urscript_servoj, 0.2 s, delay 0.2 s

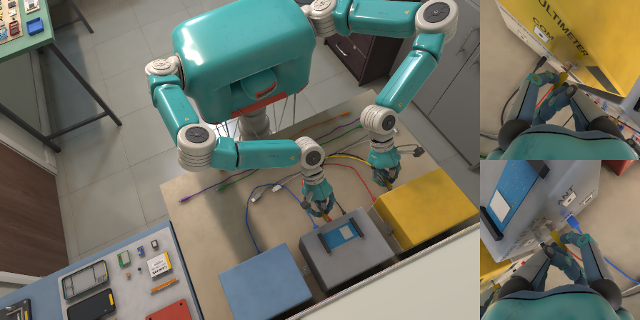R joints 102 21 -93 81 69 -68 -92, 566 14 105, 56 0 -83, -83 -3 -56, 0, tips 0 24 80, 9 0 122, 0 -5 97, -10 0 121. L joints 99 61 -100 109 64 -59 -97, 561 228 115, 56 3 -83, 83 3 56, 0, tips 0 -24 79, 10 0 121, 0 5 97, -9 0 121. Torso joints 422. Base. Camera 774 -205 1021, -46 6 -89, 36 92 -13
servoj([1.7861, 0.3703, -1.6284, 1.4178, 1.2050, -1.1841, -1.6126]) # right
rq_move(255) # right
set_thumb([0.000, 0.024, 0.080]) # right
set_index([0.009, 0.000, 0.122]) # right
set_middle([0.000, -0.005, 0.097]) # right
set_ring([-0.010, 0.000, 0.121]) # right
servoj([1.7259, 1.0562, -1.7368, 1.8988, 1.1228, -1.0381, -1.6972]) # left
rq_move(255) # left
set_thumb([0.000, -0.024, 0.079]) # left
set_index([0.010, 0.000, 0.121]) # left
set_middle([0.000, 0.005, 0.097]) # left
set_ring([-0.009, 0.000, 0.121]) # left
set_torso([0.422])
set_base([0.000, 0.000, 0.0000])

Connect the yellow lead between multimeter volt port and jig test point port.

servoj([1.7848, 0.3697, -1.6276, 1.4092, 1.2060, -1.1813, -1.6204]) # right
set_thumb([0.000, 0.024, 0.085]) # right
set_index([-0.006, 0.000, 0.113]) # right
set_middle([0.000, -0.012, 0.085]) # right
set_ring([0.005, 0.000, 0.113]) # right
servoj([1.7234, 1.0519, -1.7361, 1.8858, 1.1248, -1.0332, -1.7049]) # left
set_thumb([0.000, -0.024, 0.085]) # left
set_index([-0.005, 0.000, 0.112]) # left
set_middle([0.000, 0.012, 0.085]) # left
set_ring([0.005, 0.000, 0.112]) # left
set_base([0.000, 0.000, 0.0005])
